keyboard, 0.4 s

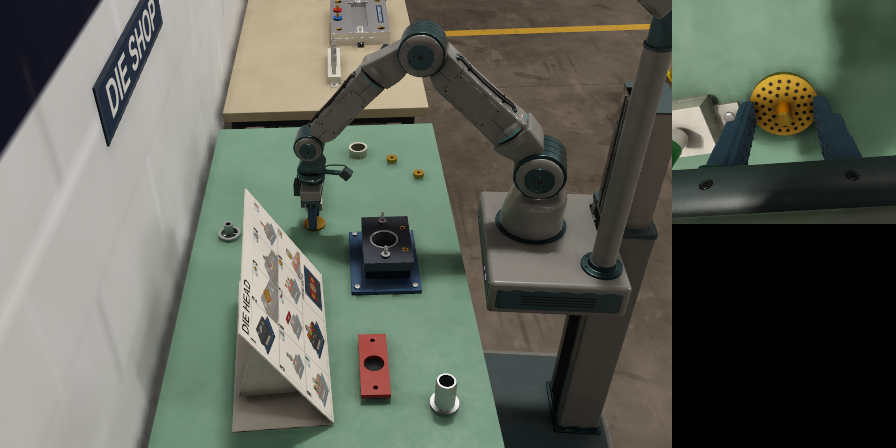R -88 1132 1476, 0 100 1, -7 0 -100, 46. Base. Camera 1155, -2 62 79, 100 3 0

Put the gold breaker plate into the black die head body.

> f1 x40
